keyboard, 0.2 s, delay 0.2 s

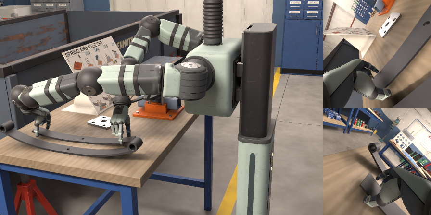R -146 562 1254, 12 99 -9, -31 -5 -95, 34, tips 13 7 105, 13 71 105, 5 36 63, -9 34 56. L -465 562 1352, -12 99 8, -30 4 -95, 35, tips 13 -7 104, 13 -72 105, 5 -37 63, -8 -34 55. Base. Camera 1388, -1 34 94, 100 3 0

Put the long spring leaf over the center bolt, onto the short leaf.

R> x1 thumb 0 1 0 index 0 -1 0 L> x2 thumb 0 -3 0 index 0 2 0
